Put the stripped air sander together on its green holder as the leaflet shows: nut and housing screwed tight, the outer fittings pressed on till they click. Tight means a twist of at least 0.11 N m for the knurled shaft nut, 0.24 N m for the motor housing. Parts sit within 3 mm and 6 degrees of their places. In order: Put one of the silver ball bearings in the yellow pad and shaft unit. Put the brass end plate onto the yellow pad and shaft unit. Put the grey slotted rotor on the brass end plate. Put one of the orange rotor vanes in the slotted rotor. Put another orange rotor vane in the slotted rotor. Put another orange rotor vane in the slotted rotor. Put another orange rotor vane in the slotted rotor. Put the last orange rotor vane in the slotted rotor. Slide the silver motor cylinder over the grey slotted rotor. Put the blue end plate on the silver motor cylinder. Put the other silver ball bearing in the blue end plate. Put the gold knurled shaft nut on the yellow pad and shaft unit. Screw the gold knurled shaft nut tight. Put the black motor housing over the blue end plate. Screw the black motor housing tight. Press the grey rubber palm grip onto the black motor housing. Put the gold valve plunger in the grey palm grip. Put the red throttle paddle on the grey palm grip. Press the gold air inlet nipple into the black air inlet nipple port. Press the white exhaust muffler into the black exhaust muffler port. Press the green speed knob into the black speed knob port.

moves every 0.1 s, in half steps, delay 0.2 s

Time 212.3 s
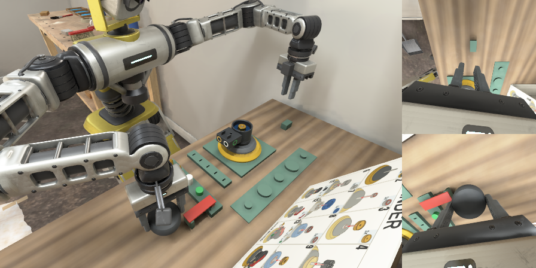C539 R481609318500600500417500444073e412553297 L574592416500600501546500411023e547539483

R555446574500478500500
R558454575500478500500
R559468579502478499500e586476527
R562480582502476499500
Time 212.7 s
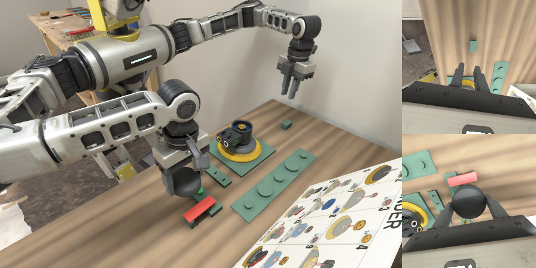C539 R493598334500600499427499431073e430548300 L574592416500600501546500411023e547539483

R565490583500476500500
R564496586499478498500
R564500586501478497500
R563500584502478499500 L500500500
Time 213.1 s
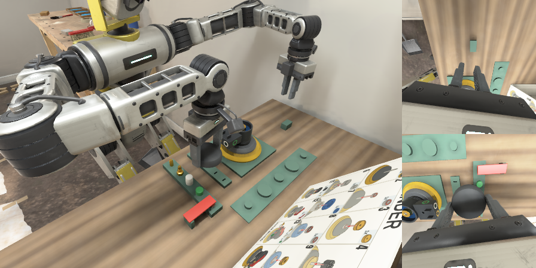C539 R506595352499600500440499420073e449545309 L574592416500600501546500411023e547539483

R565500583500478500500
R565500585499478498500
R563502584499480498500
R559502579499480498500
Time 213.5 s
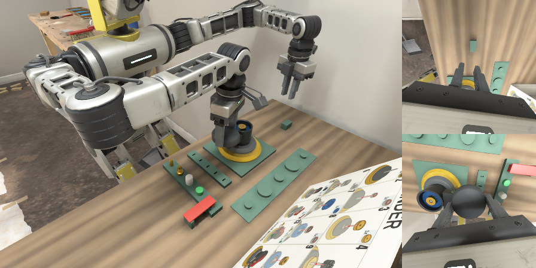C539 R520595370499600500454500411073e466545323 L575592416500600501546500411023e547539483

R551504567501482497500
R538504548501486497500
R522504528500492500500
R510502511
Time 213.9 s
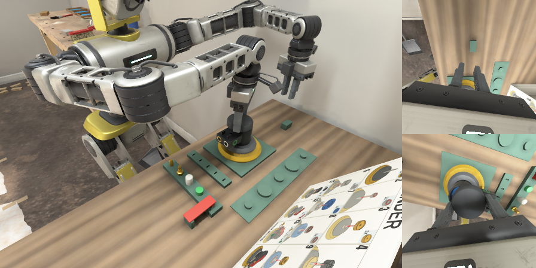C539 R530596385500600500466500406073e475546338 L575592416500600500546500411023e547539483

hold
hold
hold
R499508498
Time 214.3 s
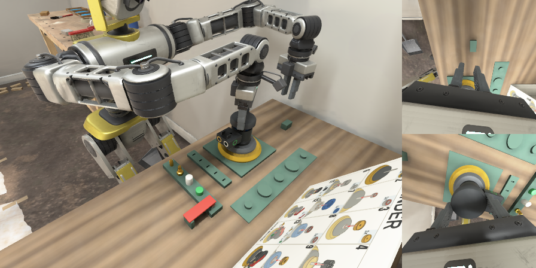C539 R532596386500600500467500406077e476546340 L574592416500600500546500411023e547539483

R499518498
R500520500502500499490
R500514500
hold
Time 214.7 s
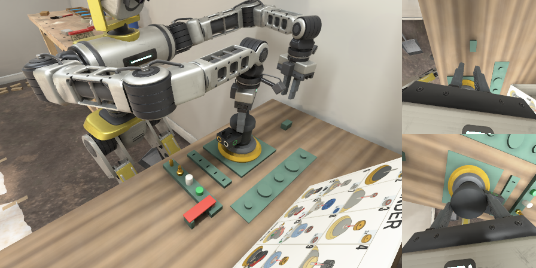C539 R532599386500600500467500406078e476547340 L575592416500600500546500411023e547539483

R500502500
hold
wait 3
R500506500
R500512500
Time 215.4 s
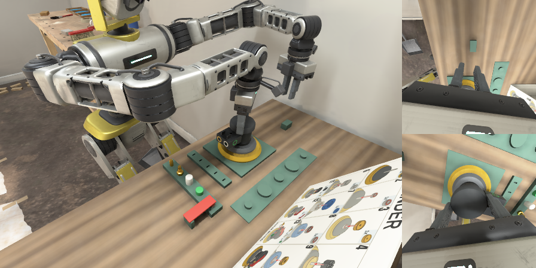C539 R532600386500600501467501406078e476548339 L574592416500600500546500411023e547539483

R500514500
R500520500
hold
hold
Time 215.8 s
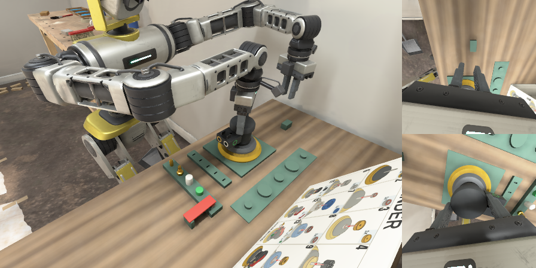C539 R532600386500600500467500406078e476548340 L574591416500600500546500411023e547539483

R500506500
R500494500500500500500
R500492500
hold
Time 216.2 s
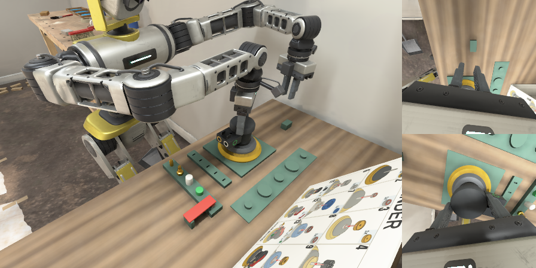C539 R532601386500600500467500406078e476548340 L574592416500600500546500411023e547539483

hold
hold
R500500500
hold
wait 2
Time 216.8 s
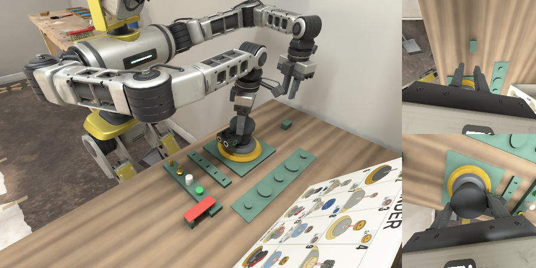C539 R532601386500600500467500406078e476548339 L574591416500600500546500411023e547539483

R500500500500500500510
hold
R500498500
R500476500
R497448499 L497500499
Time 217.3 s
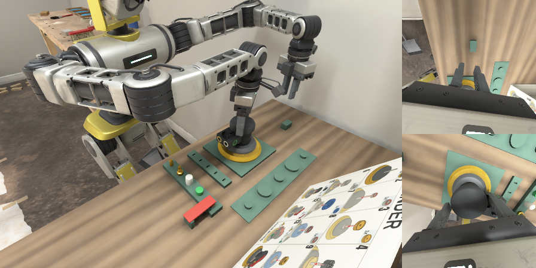C539 R532601386500600500467500406088e476548339 L574592416500600500546500411023e547539483

R478444478500516500500 L480498490498506501500
R452462453500534500500 L456494477498514501500
R431482435500546500500 L433494464500522500500
R423494429501552502460 L415496455502526499500
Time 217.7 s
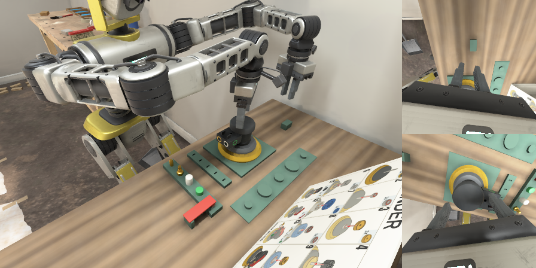C539 R529591383500600500459500409088e473543334 L572591415500600500543500410023e547538483

R422500428501554502460 L405498450500528500500
R421504426501554502460 L403500451500528500500e506480462
R419504426501554502479 L403500451500528500500e506476456
R419504426501554502500 L405500450500530500500e506480445
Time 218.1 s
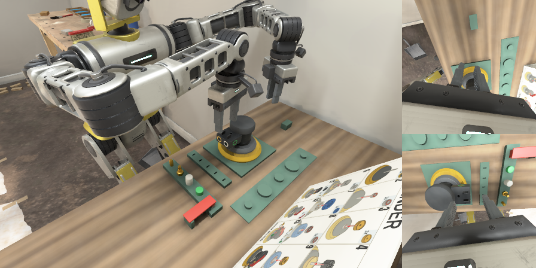C539 R515590370501600500432501426048e462542320 L556591407500600500528500404023e548537478

R419502426501554502500 L404504449499530503500e506484437
R421502426499554503500 L405510450501530502500
R421502426498554501500 L405516452500530500500
R421504426500554500500 L405524452500528500500
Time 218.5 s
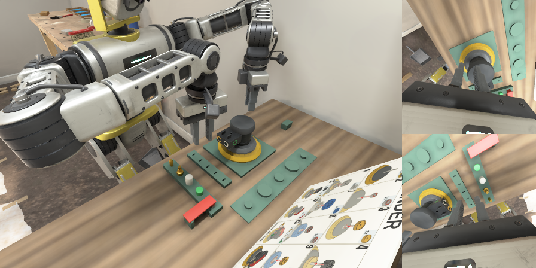C539 R496591352501600501407501463027e439543303 L533591395500600500503500400023e550532462

R422502428501554502500 L407528452499528503500e493498413
R422502428501554502500 L410532453499530503500e485498408
R422502428501554502500 L410534453498528501500
R419502426500554500500 L410534453500528500500
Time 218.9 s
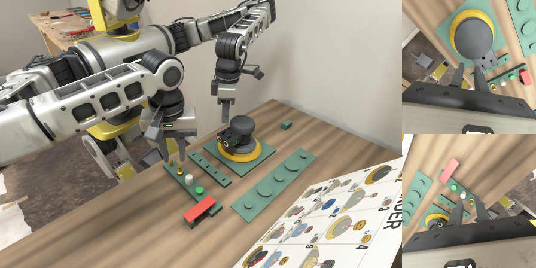C539 R479591336500600500400500503027e415545297 L513596384500600500482500402023e548531443

R423502429500552500500 L410534453500528500500
R428502434499548503500 L410534453500530500500
R443502446499538503500 L412532454498528501500e452514411
R459502461500528500500 L415530457499526503500e449514420
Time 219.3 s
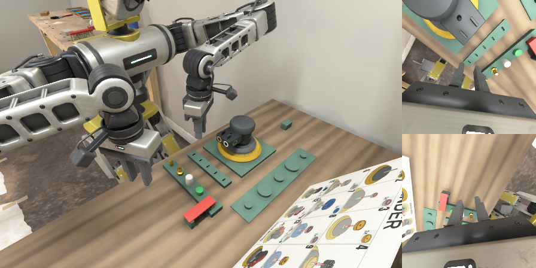C539 R462591321501600500409501541027e392548299 L493604374501600501462501408023e541534422

R476500479500516500500 L433526466498522501500
L451518475498516501500
L475510488500508500500
hold
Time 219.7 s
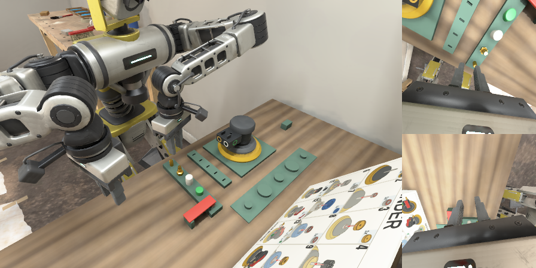C539 R455592314501600501417500556027e385549301 L478609367500600500447500415023e533537410

L500500500
hold
L500500500
L502512499
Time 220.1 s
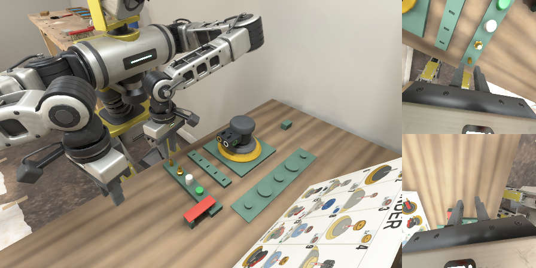C539 R455592314500600500417500556027e385549301 L475611365500600500444500417023e531538407

L501528497
L501536497
L500536500
L500532500
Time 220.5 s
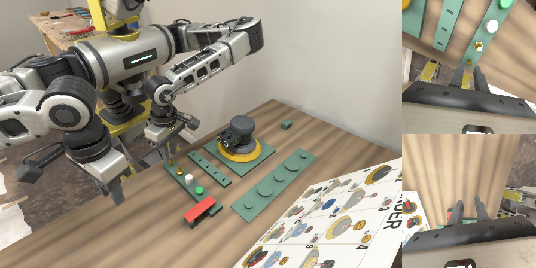C539 R455592314500600500417500556027e385549301 L475614365500600500444500417023e531539406

L500526500
L500516500
L500508500498500501483
hold
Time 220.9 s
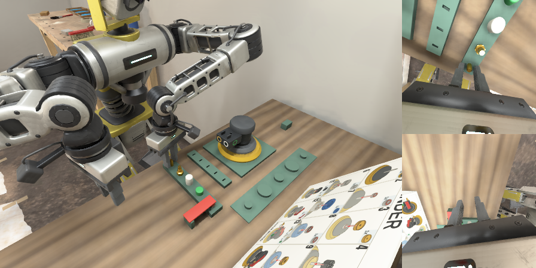C539 R455592314500600500417500556027e385549301 L475621365500600500444500417023e531544405

hold
hold
hold
L503482501
L505458502e503472509
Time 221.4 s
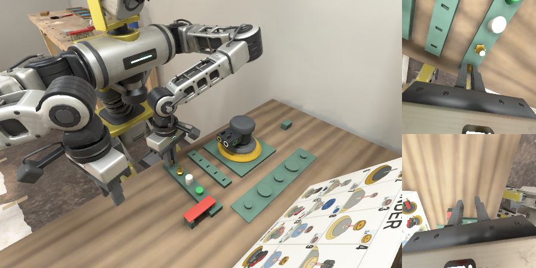C539 R455592314500600500417500556027e385549301 L475621365500600499444500417010e531544405

R500500500 L525442506500480500500e515460526
L551442514502456499500e531460546
L570444520501440502500e541466562
L577446522501436502500e541468570
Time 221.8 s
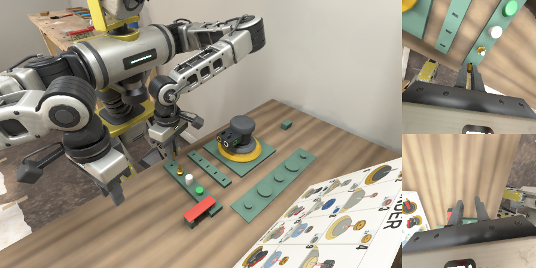C539 R455592314500600500417500556027e385549301 L481611366500600500457500410010e534537411

L579446521500434500500e535468570
L579448521502434499500e528470569
L582450522502432499500e524472570
L582454524502432499500e520476569
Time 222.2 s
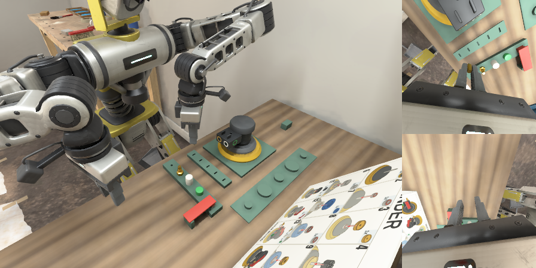C539 R455592314501600500417500556027e385549301 L498599371500600499504499400010e542530426

L582468522500436500500e518486566
L581484521500440500500e516496558
L568498519502452499500e511500543
L547504513502466499500
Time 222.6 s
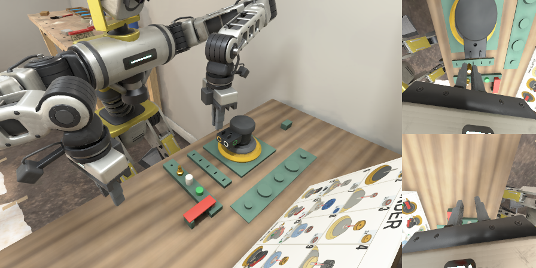C539 R455592314500600500417500556027e385549301 L515592376499600499550500413010e546527441

L525504506499482498500
hold
hold
L498500501500500500500
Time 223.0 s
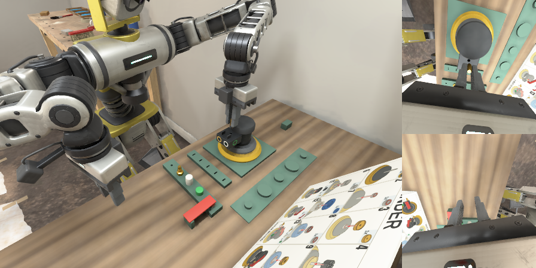C539 R455592314500600500417500556027e385549301 L522593378500600500564500423010e547527445

hold
L500502500
L500510500
L498520501
L498524501
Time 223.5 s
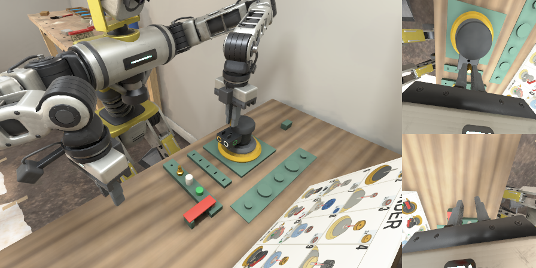C539 R455592314500600500417500556027e385549301 L522594378500600500564500423010e547528445

L498522501
L498518501
L500514500
L500510500
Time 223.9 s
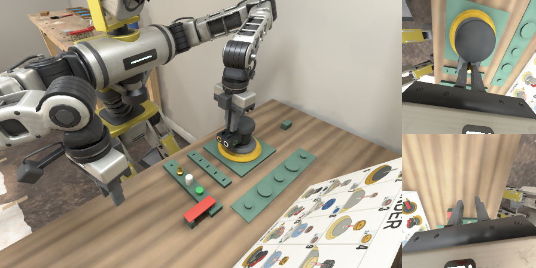C539 R455592314500600500417500556027e385549301 L521598378500600500564500423010e548530444

hold
L500500500
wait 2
L500504500
L500512500
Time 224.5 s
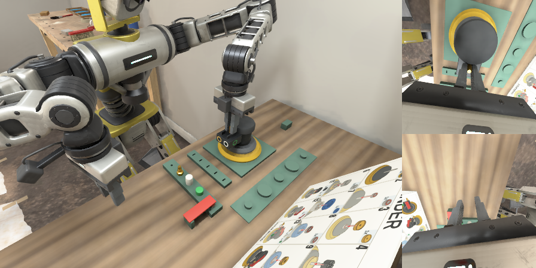C539 R455592314500600500417500556027e385549301 L521600378500600500563500423010e548531444

L500518500
L500522500
L500524500
hold
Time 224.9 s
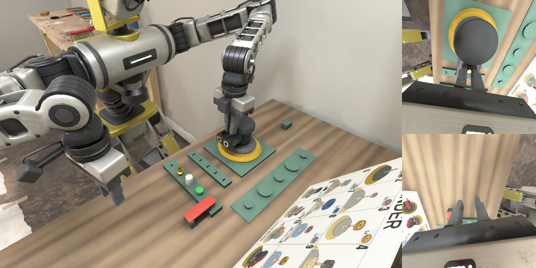C539 R455591314501600500417500556027e385549301 L521601378501600499564499423010e548531443

hold
L500508500
L500496500
L498494501501500502500
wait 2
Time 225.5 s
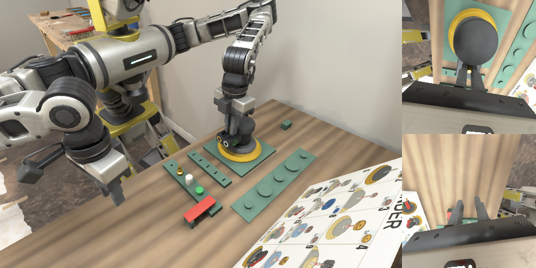C539 R455592314500600500417500556027e385549301 L521601378500600500563500423010e548532443

hold
L500500500500500500500
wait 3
L500500500500500500510
hold
hold
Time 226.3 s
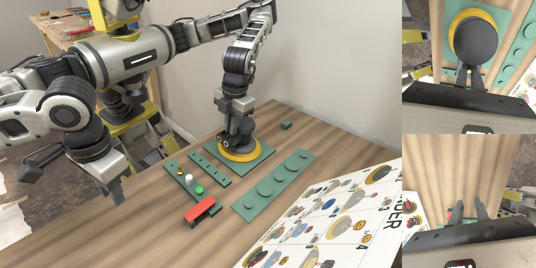C539 R455592314500600500417500556027e385549301 L521601378500600500563500423010e548532443

hold
L500490500
L500464500
L496452489
L486472460
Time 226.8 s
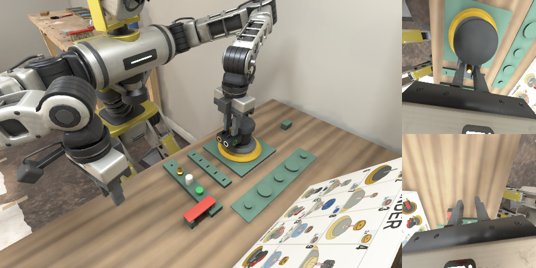C539 R455592314500600500417500556027e385549301 L521600378500600500563500423020e548531443

L475502434
L470524419e476510417
L468534414500498500517e467514412
L470540413e464522413
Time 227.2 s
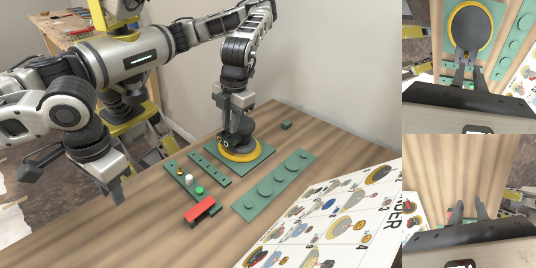C539 R455592314500600500417500556027e385549301 L518595368500600500563500423020e544530432

L470542413e460530416
L470542413e455534418
L470540413498498501500e450536422
L471538417e446536430
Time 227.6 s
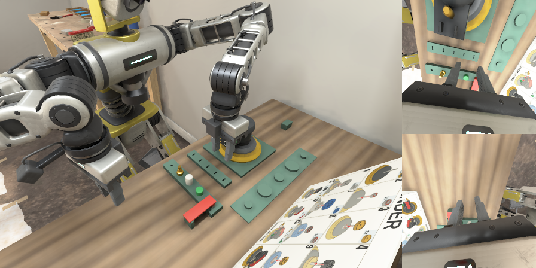C539 R455592314500600500417500556027e385549301 L511603350500600501564501423037e536536413

L475532428
L482524447
L488516466
L495508485
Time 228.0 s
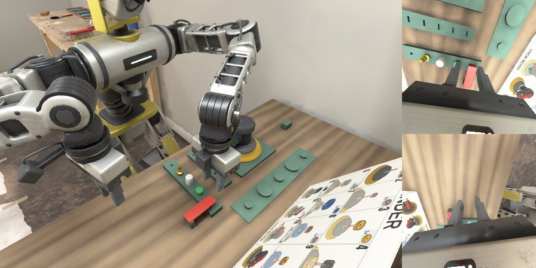C539 R455592314500600500417500556027e385549301 L506610333499600501565501424037e525543400

hold
L502500499
hold
L501508497
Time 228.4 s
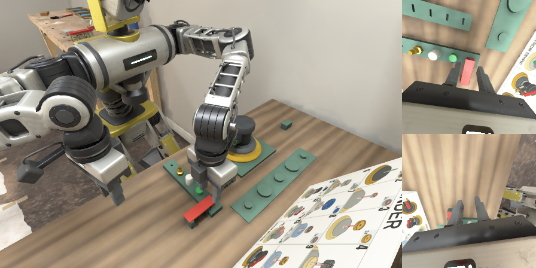C539 R455592314500600500417500556027e385549301 L504612330499600500565500424037e523544399

L499526498499498498500
L499538498
L500540500
L500532500
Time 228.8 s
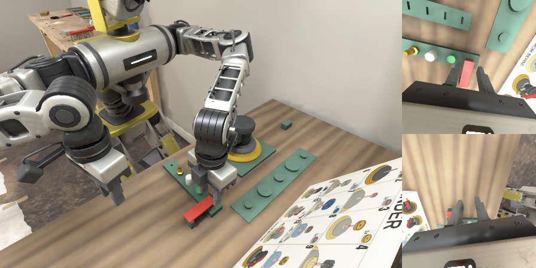C539 R455592314500600500417500556027e385549301 L505617330500600500566500424037e523547398

L500518500
L500506500500500500480
hold
hold
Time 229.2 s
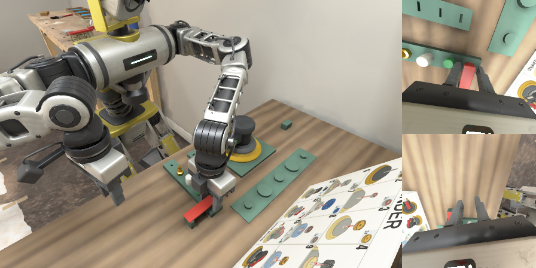C539 R455592314500600500417500556027e385549301 L505621330500600500566500424035e523550398

hold
L500490500
L501466502
L502450506500490500500e505462509
R500500500 L506452517500464500500
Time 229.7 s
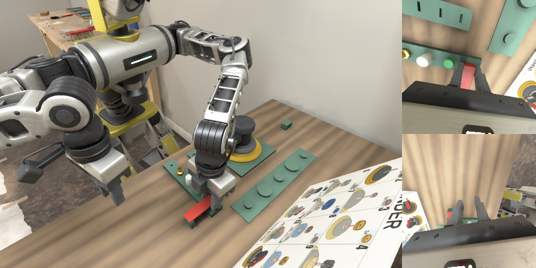C539 R455592314500600500417500556027e385549301 L505619330500600500566500424026e523548398

L509464526500442500500
L510472535501430502500
L511476537501426502500e522466526
L511476537500424500500
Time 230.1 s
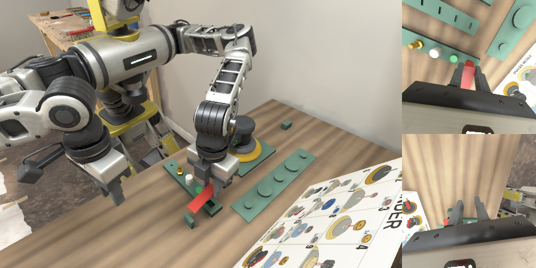C539 R455592314500600500417500556027e385549301 L506610334500600499585499447026e527540403

L511476537502424499500
L511476537503424501500
L511476537501426502500
L511478537500426500500e514464533
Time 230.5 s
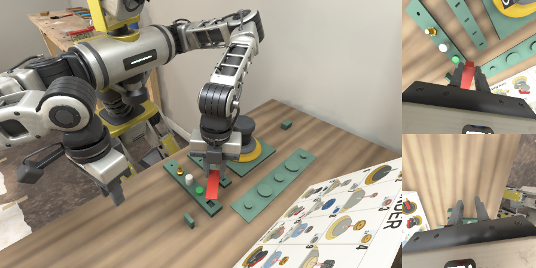C539 R455592314500600500417500556027e385549301 L508605342500600500600500500026e531533409

L512478536500424500500e509460533
L512476536500424500500
L511476537500424500500
L511476537500424500500
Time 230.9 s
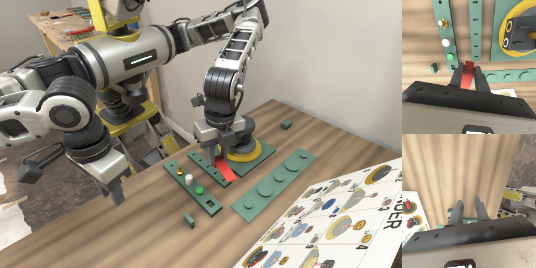C539 R455592314500600500417500556027e385549301 L511600350500600500585500553026e534526416

L511476537501426502500e503464533
L511476537501426502500
L511478537500424500500
L512484536502424499500
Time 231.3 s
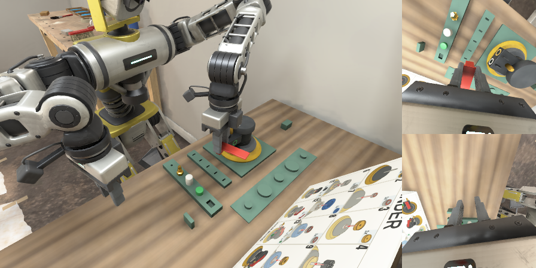C539 R455592314500600500417500556027e385549301 L513595357500600500544501590026e535518424

L513488538502426499500e495468535
L512492540500426500500e494468538
L512496542500426500500e496472537
L512502540500428500500e497476533
